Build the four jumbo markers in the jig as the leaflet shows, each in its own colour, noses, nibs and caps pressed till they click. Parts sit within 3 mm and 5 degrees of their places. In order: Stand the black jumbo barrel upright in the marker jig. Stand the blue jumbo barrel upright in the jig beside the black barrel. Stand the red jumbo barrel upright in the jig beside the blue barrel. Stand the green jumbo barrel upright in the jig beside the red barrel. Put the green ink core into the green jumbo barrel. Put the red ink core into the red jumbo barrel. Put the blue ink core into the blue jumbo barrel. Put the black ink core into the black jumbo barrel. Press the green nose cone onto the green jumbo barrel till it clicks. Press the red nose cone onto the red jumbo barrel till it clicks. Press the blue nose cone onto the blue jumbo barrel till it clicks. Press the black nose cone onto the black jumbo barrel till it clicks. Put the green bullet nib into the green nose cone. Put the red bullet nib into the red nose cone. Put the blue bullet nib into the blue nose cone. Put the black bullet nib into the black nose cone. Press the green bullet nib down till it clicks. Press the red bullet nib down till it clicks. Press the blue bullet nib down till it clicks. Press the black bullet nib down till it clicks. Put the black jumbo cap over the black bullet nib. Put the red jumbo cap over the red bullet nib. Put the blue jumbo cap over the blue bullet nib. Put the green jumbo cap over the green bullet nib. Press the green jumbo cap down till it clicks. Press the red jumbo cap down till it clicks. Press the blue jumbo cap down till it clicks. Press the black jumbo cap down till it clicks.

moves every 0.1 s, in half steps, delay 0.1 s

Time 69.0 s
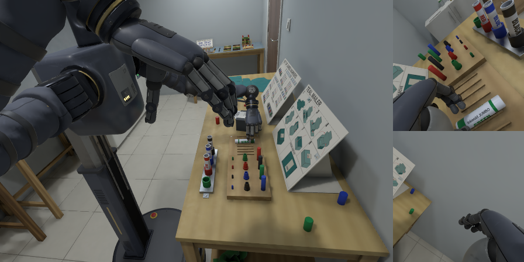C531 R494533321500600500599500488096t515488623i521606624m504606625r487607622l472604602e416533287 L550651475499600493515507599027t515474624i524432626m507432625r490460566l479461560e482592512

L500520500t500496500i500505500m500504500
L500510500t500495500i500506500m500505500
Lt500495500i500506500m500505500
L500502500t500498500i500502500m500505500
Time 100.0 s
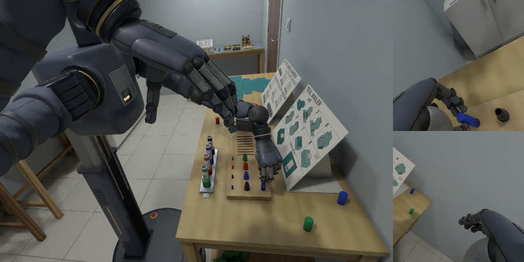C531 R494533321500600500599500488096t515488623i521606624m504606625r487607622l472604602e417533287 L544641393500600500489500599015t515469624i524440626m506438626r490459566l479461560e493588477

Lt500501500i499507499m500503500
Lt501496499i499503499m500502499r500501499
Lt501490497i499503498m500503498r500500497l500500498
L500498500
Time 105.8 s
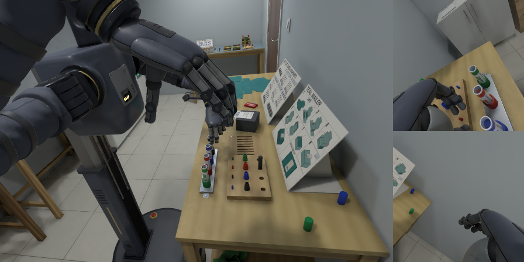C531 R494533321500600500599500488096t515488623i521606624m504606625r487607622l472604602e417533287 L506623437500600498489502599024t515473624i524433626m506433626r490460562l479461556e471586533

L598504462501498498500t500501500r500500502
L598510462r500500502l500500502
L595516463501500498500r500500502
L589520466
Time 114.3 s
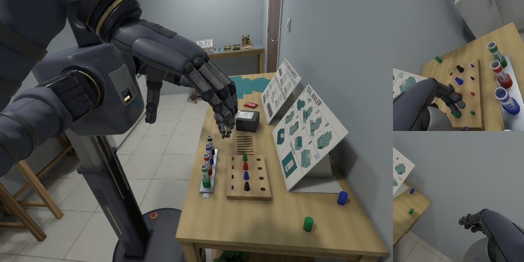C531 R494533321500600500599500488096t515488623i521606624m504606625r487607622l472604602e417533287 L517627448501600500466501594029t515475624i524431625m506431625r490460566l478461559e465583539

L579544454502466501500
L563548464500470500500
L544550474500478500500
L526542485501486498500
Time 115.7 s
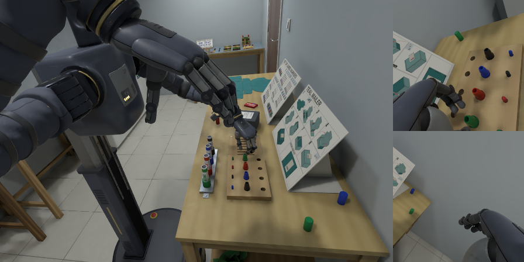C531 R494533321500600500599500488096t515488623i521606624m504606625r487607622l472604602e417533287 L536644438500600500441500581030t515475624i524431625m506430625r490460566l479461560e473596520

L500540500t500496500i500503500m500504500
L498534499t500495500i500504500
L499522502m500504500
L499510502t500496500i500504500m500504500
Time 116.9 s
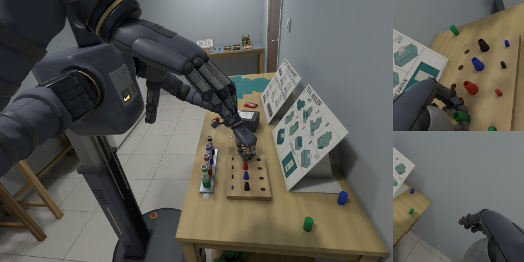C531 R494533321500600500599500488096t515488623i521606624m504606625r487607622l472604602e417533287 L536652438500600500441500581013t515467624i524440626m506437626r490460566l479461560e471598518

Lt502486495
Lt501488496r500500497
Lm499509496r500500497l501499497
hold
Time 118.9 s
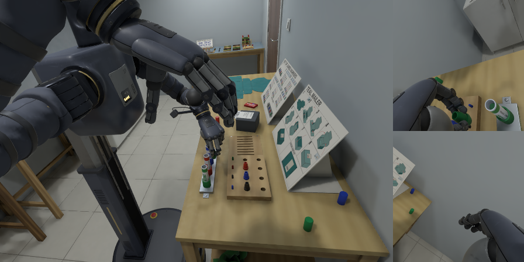C531 R494533321500600500599500488096t515488623i521606624m504606625r487607622l472604602e417533287 L499622413508600496461507592010t515465623i524442625m506438626r490457556l478458551e471601512

L456504472
L473508483498502499500
L487510491
L495508497
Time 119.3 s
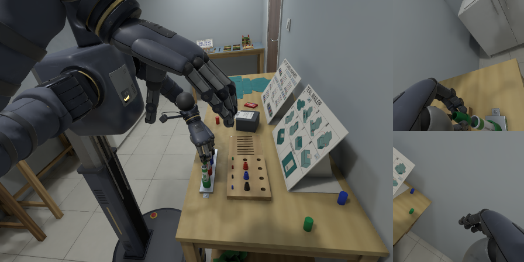C531 R494533321500600500599500488096t515488623i521606624m504606625r487607622l472604602e417533287 L491624407510599495464508593010t515465623i524442625m506438626r490457556l478458551e469605507

hold
hold
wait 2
L500500500501500503500
L500502500502500505500
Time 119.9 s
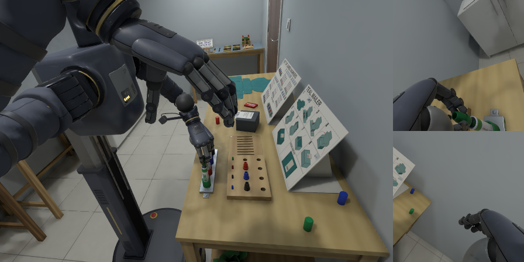C531 R494533321500600500599500488096t515488623i521606624m504606625r487607622l472604602e417533287 L491624407509599495464508593010t515465623i524442625m506438626r490457556l478458551e469605506

L500506500
L500510500
L500514500
L500516500
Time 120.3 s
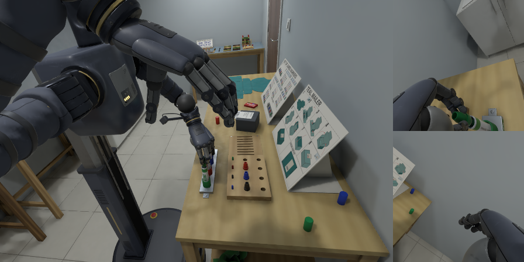C531 R494533321500600500599500488096t515488623i521606624m504606625r487607622l472604602e417533287 L491626407507600496463506593010t515465623i524442625m506438626r490457556l478458551e469605506

L499518502
L499520502e497498505
L500518500
L500522500i499505498m499510495
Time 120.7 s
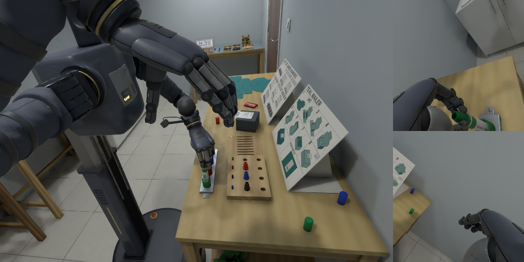C531 R494533321500600500599500488096t515488623i521606624m504606625r487607622l472604602e417533287 L491629407507600496463507593010t515465623i523442625m506439625r490457556l478458551e468606507

L499526502t502486496i499506498m499511495
L501526503t503482494i499507497m500510496
L500526504i499508497
Lt503482494
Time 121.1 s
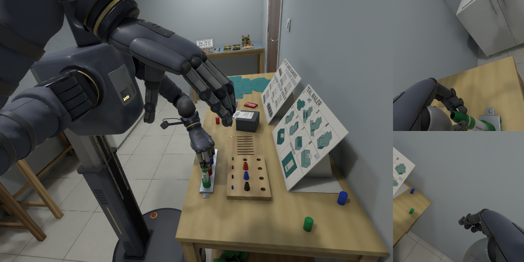C531 R493533321500600500599500488096t515488623i521606624m504606625r487607622l472604602e416533287 L490630406508600495464508593009t514465623i524443624m505438625r490457556l478458551e467606508

L500526504
hold
L500524504t502487496i498506498m500509497
L501514503t501495499i499502499m500503499
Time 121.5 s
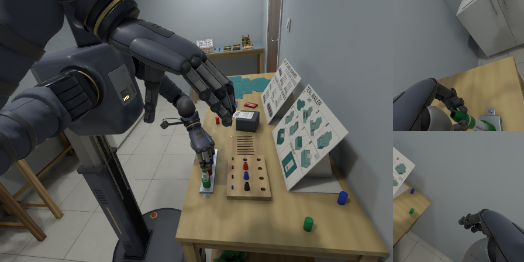C531 R493533321500600500599500488096t515488623i521606624m504606625r487607622l472604602e416533287 L490630406508599494464508593009t515464623i524442624m506438625r490457556l478458551e467606508

L501502503t500501500i500499500m500499500
L502500501t500502500i500498500m500498500
Lt500502500i500498500m500498500
Li500499500
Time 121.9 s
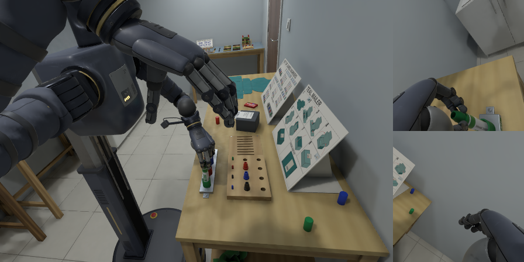C531 R494533321500600500599500488096t515488623i521606624m504606625r487607622l472604602e417533287 L491630407507600496463506593013t514466623i524440624m506436625r490457556l478458551e468606507

Lm500499500
hold
L500490500
L500476500m500501500
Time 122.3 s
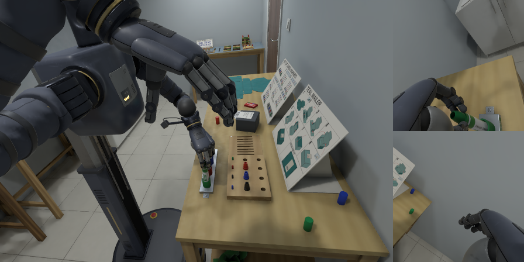C531 R494533321500600500599500488096t515488623i521606624m504606625r487607622l472604602e417533287 L491630407507600496463506593014t514467623i524440624m506435625r490457556l478458551e468605507

L500458500t500501500i500498500r500501502l500501501
L502448501t500506501i500493501m500497500r500503503l501503503
L517452507500498500500t501508501i500492501m500495500r500501505l500501504
L538466514502496501500r500501503l500501503
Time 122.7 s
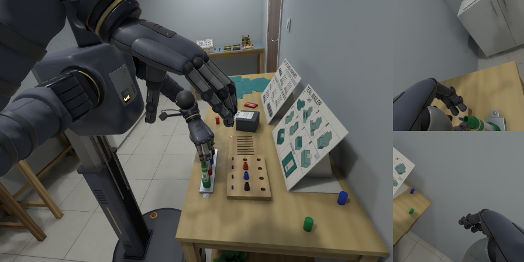C531 R494533321500600500599500488096t515488623i521606624m504606625r487607622l472604602e417533287 L491620407507600496463507593019t514469623i524436625m506434625r490459558l478460553e471604506

L565484524501492503500r500499505l500501506
L585502532503488504500t500502500r500501505
L594516537503486504500i499499500r500501505
L595526535500484504500
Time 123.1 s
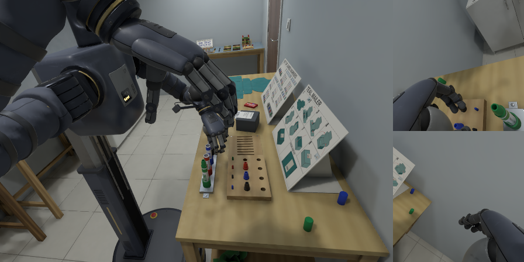C531 R494533321500600500599500488096t515488623i521606624m504606625r487607622l472604602e417533287 L506618413505600498457504590029t515475624i524432625m506431625r490459564l478461559e476600508

L591540534500484504500
L585550532503486504500
L573558528503486504500
L560564524501486503500
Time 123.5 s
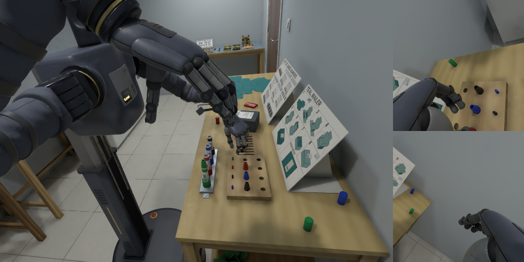C531 R494533321500600500599500488096t515488623i521606624m504606625r487607622l472604602e417533287 L526627421501600499446501584029t515475624i523431625m506431625r490460566l478461559e477597511

L540562515502490501500
L520552509500494500500
L508538502
L502522501
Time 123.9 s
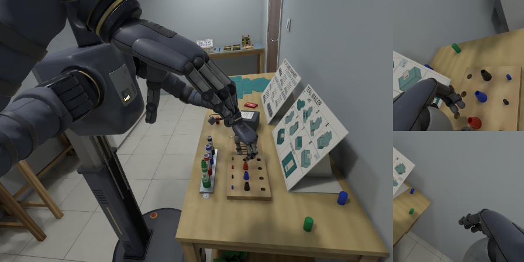C531 R494533321500600500599500488096t515488623i521606624m504606625r487607622l472604602e417533287 L534640424500600500441500581029t515475624i523431625m506431625r490460566l478461559e476599510

L500510500
hold
hold
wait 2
L498510499
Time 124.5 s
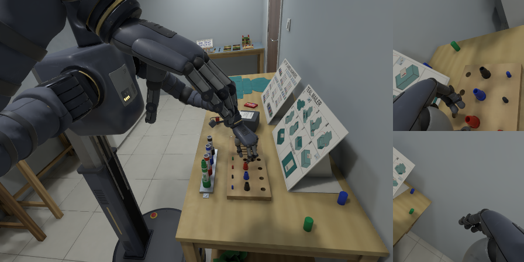C531 R494533321500600500599500488096t515488623i521606624m504606625r487607622l472604602e417533287 L534642424500600500441500581029t515475624i523431626m506431625r490460566l478461559e475600509

L498520499
L500534500
L500542500t500497501i500505500m500504500
L500534500m500505500
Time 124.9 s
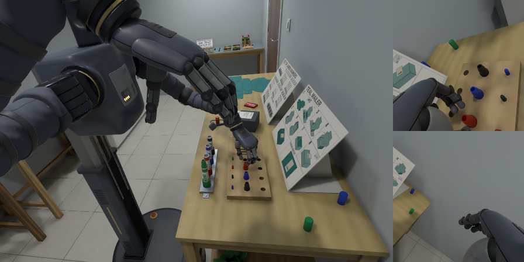C531 R494533321500600500599500488096t515488623i521606624m504606625r487607622l472604602e417533287 L534646424500600500441500581029t515475624i523431626m506431625r490460566l478461559e474601509

L500522500t500496500i500505500m500505500
Lt500494500i500506500m500505500
Li500505500m500505500
L500500500t500496500i500506500m500505500
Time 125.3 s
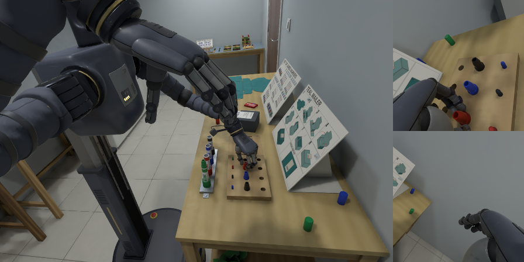C531 R494533321500600500599500488096t515488623i521606624m504606625r487607622l472604602e417533287 L534652423500600500441500581021t515472625i523436626m506435625r490460566l478461559e473602508

Lt500495500i500506500m500505500
Lt500495500i500501500m500500499
Lt500492498i499504498m500504498
L499498502t501485494i499508496m500508496r500500497l501499498
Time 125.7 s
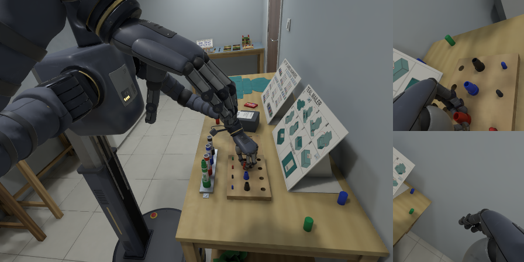C531 R494533321500600500599500488096t515488623i521606624m504606625r487607622l472604602e417533287 L534652423500600499441501581012t515467625i524441626m506439626r490460566l478461559e473602508

L499488502l501499497
L499472502r500500497
L492448502t503485495i498508497m499511495r500500497l501499498
L481428501501504498500t503488496i498506498m499510496r500500497l501499498
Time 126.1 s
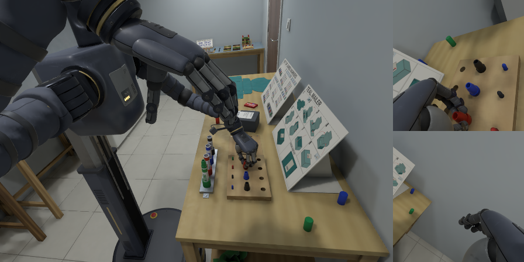C531 R494533321500600500599500488096t515488623i521606624m504606625r487607622l472604602e417533287 L534649423500600500441500581010t514465624i524442625m507438626r490460563l479460557e473601508

L459422500500512496500l500500498
L434424500498516495500t503486496i498507498r500500497l500500498
L414434503498518495500t502484494i498508497m500510495l500500498
L404446505498518495500t502482494i498510497m500511495r500499497l500499498
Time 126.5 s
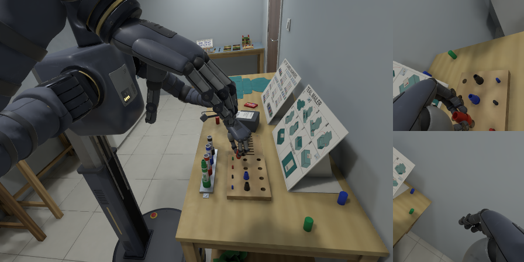C531 R494533321500600500599500488096t515488623i521606624m504606625r487607622l472604602e417533287 L525633424503600499447503585010t515466624i524442625m506439626r490460560l479460554e473599514

L401462503498518495500t502481493i498510496l500499498
L403474502498518495500m499512494l500499498
L418486501497514496500t503481493r500499499
L436496501498510499500
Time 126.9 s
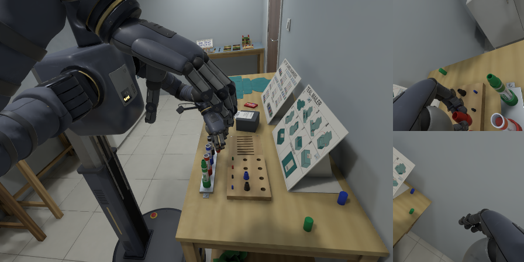C531 R494533321500600500599500488096t515488623i521606624m504606625r487607622l472604602e417533287 L503623424509600497459506591010t515465624i523442625m507439626r490459557l478459552e468598521

L459506500t503484495i499508497m500510495r499499499
L479512500500502500500t503487496i499506498m500509496r499499499
L493508501
Lr500499499
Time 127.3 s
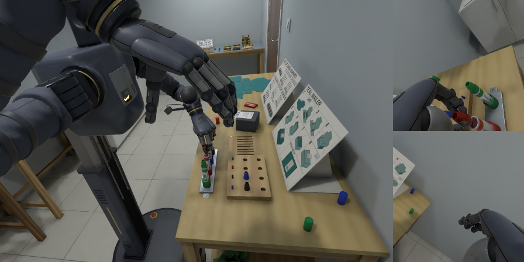C531 R494533321500600500599500488096t515488623i521606624m504606625r487607622l472604602e417533287 L493624424509599496464507593010t515466624i523442625m507439626r490458556l478459551e463599523

Li499507498
hold
hold
L501502498501500503500
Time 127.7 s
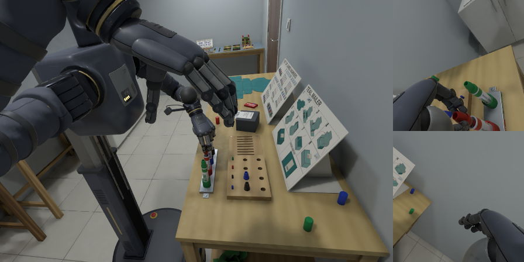C531 R494533321500600500599500488096t515488623i521606624m504606625r487607622l472604602e417533287 L493624424509599496464507593010t516466624i523442625m506439626r490457556l478459551e463599524

L501502498502500505500
L501506498
L500508500
L499512502
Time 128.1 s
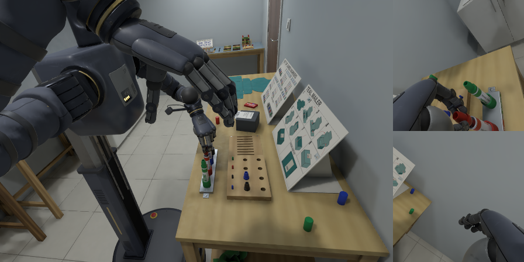C531 R494533321500600500599500488096t515488623i521606624m504606625r487607622l472604602e417533287 L493625424507600496464506593010t516466624i523442625m506439626r490457556l478459551e464599523

L499518502
L500520500
L500520500
L500518500
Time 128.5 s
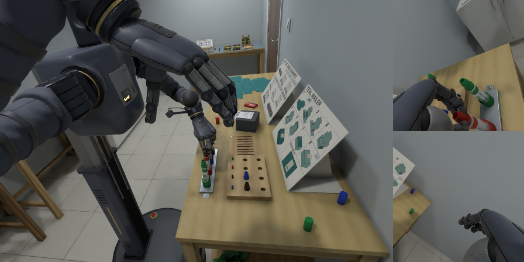C531 R494533321500600500599500488096t515488623i521606624m504606625r487607622l472604602e417533287 L493628424507600496464506593010t516466624i523442625m506439626r490457556l478459551e462600523

L499522502m499510495
L501526503t502484495i499508497m499511495
L500528504t502481493i498510496m499510495
Lm500511495
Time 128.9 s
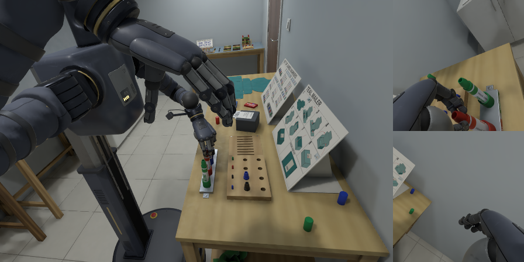C531 R493533321500600500599500488096t515488623i521606624m504606625r487607622l472604602e417533287 L493630423508600495464507593010t515465624i524442625m506439625r490457556l478459551e461600523

hold
hold
L502512505503498504500t501490497i499505498m500506498
L500502504t500499500i500500501m499500500
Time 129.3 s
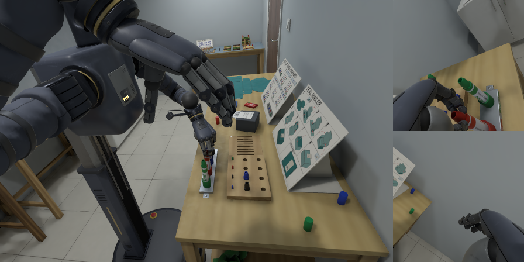C531 R493533321500600500599500488096t515488623i521606624m504606625r487607622l472604602e416533287 L493630423508600495464508593010t515465623i523442625m506438625r490457556l478459551e461600524

L502502501t500501500i500498500m499498500
L500502500t500503500i500498500m500497500
Lt500503500i500498499m500497500
Li500498500
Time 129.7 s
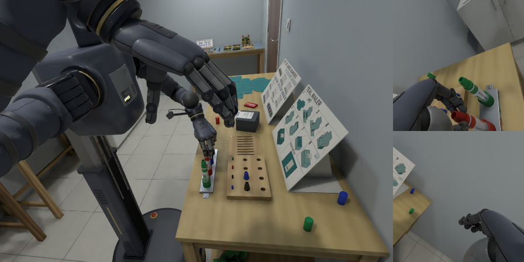C531 R494533321500600500599500488096t515488623i521606624m504606625r487607622l472604602e417533287 L494629424507600496463506593012t514466624i524440626m505437626r490457556l478459551e462600523

hold
hold
L502488501
L500472500
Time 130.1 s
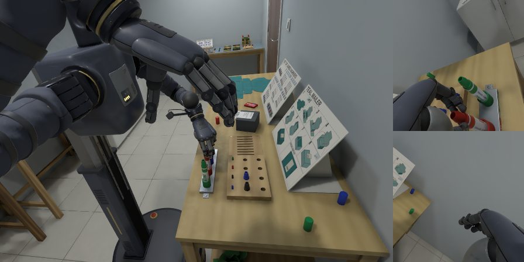C531 R494533321500600500599500488096t515488623i521606624m504606625r487607622l472604602e417533287 L493630424506600496463506593017t514468623i524438625m505435626r490457556l478459551e461600523

L500454500i500498500r500501502l500501502
L505446498t500505501i500494500m501497500r500502506l501502505
L524458490502498501500t501507501i500493500m501496500r500501505l500501504
L547478480501494503500i500495500r500501503
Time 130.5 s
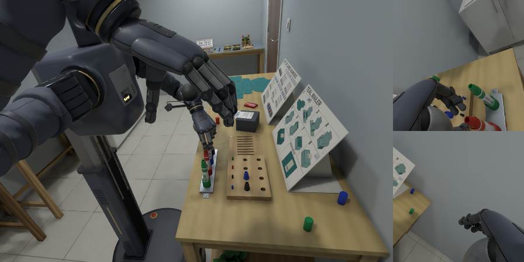C531 R494533321500600500599500488096t515488623i521606624m504606625r487607622l472604602e417533287 L494620424507600496463506593021t514471624i524434625m506433626r490459559l478460554e466599522

L573502471501488503500r500500502l500500502
L590522465503484504500r500500502
L593536462503484504500r500500502l500500503
L591548463503484504500r500500502l500500502
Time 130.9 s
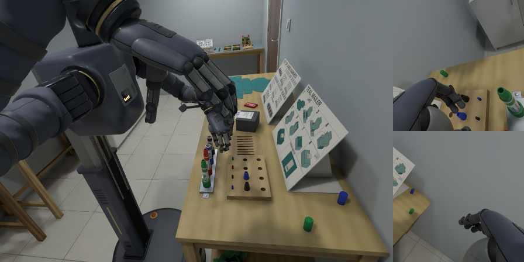C531 R494533321500600500599500488096t515488623i521606624m504606625r487607622l472604602e417533287 L509620418504600498455504589029t515475624i524431625m506431626r490459562l478460556e474599513

L582558467501482503500r500500502
L572562473501484503500r500500502l501500501
L552562480501488503500r500500502
L532554488500490500500
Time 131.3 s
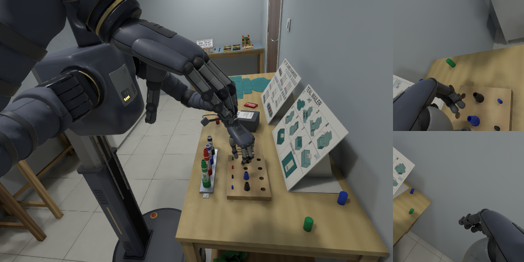C531 R494533321500600500599500488096t515488623i521606624m504606625r487607622l472604602e417533287 L528634410500600500444500583029t515475624i524431625m506431626r490459565l478460559e478600501

L515540494r500501501l500501501
L504526500
L499514502500500500500
hold
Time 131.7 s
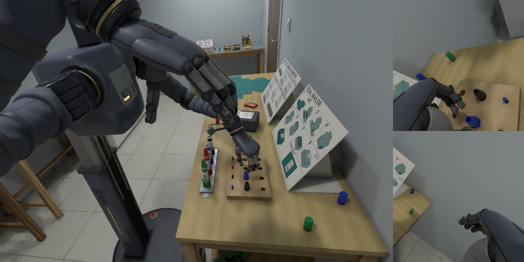C531 R494533321500600500599500488096t515488623i521606624m504606625r487607622l472604602e417533287 L531642409500600500441500581029t515475624i524431625m506431626r490460566l478461560e477602497

hold
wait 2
L500510500
L500520500
L500534500
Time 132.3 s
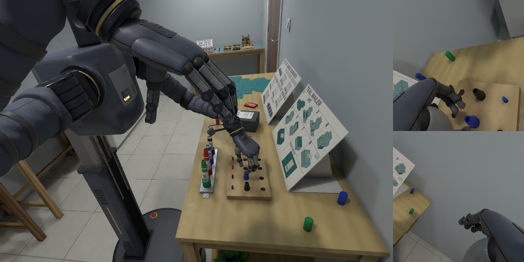C531 R494533321500600500599500488096t515488623i521606624m504606625r487607622l472604602e417533287 L531643409500600500441500581029t515475624i524431625m506431626r490460566l478461560e477602497

L501540498t500495500i500504500m500505500
L500534500i500505500m500506500
L499522502t500495500i500505500
L499512502t500495500i500505500m500506500
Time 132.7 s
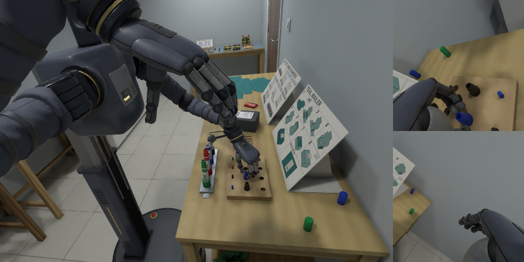C531 R494533321500600500599500488096t515488623i521606624m504606625r487607622l472604602e417533287 L532651409500600500441500581023t515472625i524434625m506434626r490460566l478461560e475604496

L500504500t500496500i500505500m500506500
Lt500496500i500505500m500506500
Lt500495500i500505500m500500499
Lt499500500i500506500
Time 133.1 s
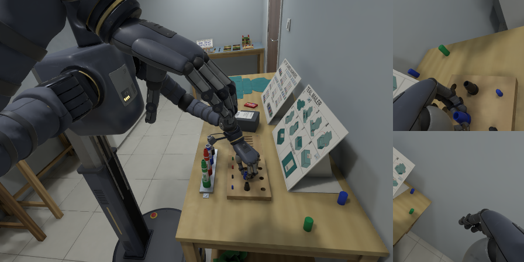C531 R494533321500600500599500488096t515488623i521606624m504606625r487607622l472604602e417533287 L532652409500600500441500581014t515468625i524439626m506439627r490460566l478461560e475604496

Lt500492497i499503498m500506497r500500499l501500499
Lt501486495i499506497m500510497r500500497l501500497
hold
L499494502t502485495i499507498m499512496r500500497
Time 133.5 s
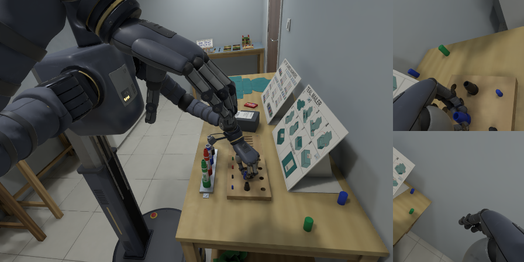C531 R494533321500600500599500488096t515488623i521606624m504606625r487607622l472604602e417533287 L532652409500600500441500581011t515466624i524441625m507439626r490460565l479461559e475604496

L499482502i498507498m499512495r500500497l501499497
L498464504t503484494i498508497m499514494
L494442506500502500500t503482493i498509496m499515493r500500497
L482430517499510497500t503484494i498508497m499512494r500500497l500500498e514478533
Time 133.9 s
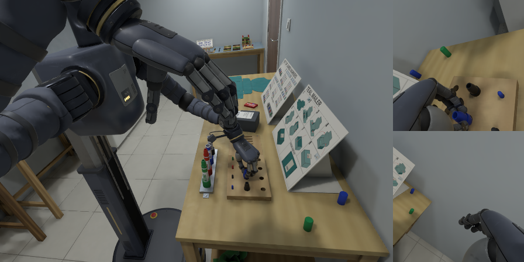C531 R494533321500600500599500488096t515488623i521606624m504606625r487607622l472604602e417533287 L531648409500600500441500581010t515465624i524441625m507439627r490460561l479460555e476604497

L462426532497522496500t502487496i499506498m499510495l500500498
L446430548497528496500t503486496m499511495r500499497l500500498
L436442559497530496500t503484494i499508497m499512494l500499498
L431454565497532496500t503481494i498509497
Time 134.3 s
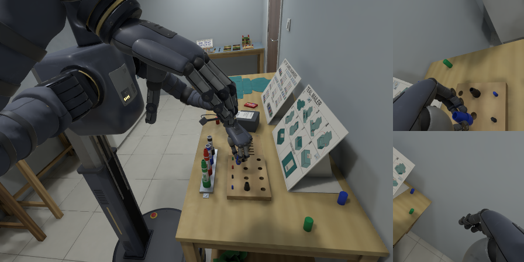C531 R494533321500600500599500488096t515488623i521606624m504606625r487607622l472604602e416532287 L524632416503600499453503588010t515466624i524441625m506440626r490460558l479460553e477599508

L427462567497532496500t502480493m499513494r499499499
L428470566497530496500m500513493l500499499
L431480565497528496500t502481493m500513493r499498499
L439490558497524496500
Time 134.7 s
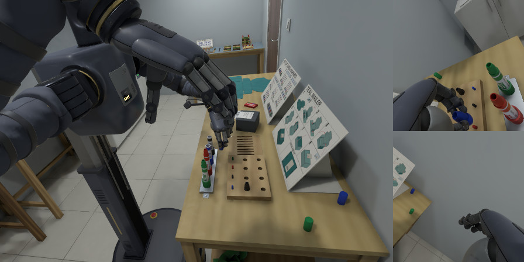C531 R494533321500600500599500488096t515488623i521606624m504606625r487607622l472604602e416532287 L508624430506600496475506597009t516465624i524441625m506440626r490459557l478459551e470592527

L450500546498518499500
L465506531500512500500
L482510517t501484494i498508497m499512493
L493510508t501488496i499507498m499511494
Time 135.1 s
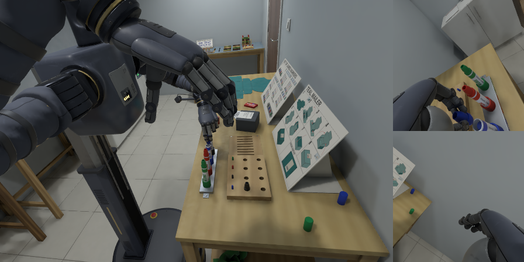C531 R494533321500600500599500488096t515488623i521606624m504606625r487607622l472604602e416532287 L498623440508599494488507599010t516465624i524441625m507440626r490458556l478458551e462585540

hold
L499502502i499506498
hold
hold
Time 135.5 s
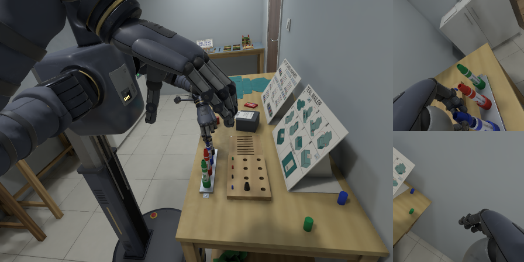C531 R494533321500600500599500488096t515488623i521606624m504606625r487607622l472604602e416532287 L496624441508600494489507599010t516466624i524442625m506440626r490457556l478458551e461584541

hold
L501502498499500497500
L501502498498500495500
L498504499500500496500
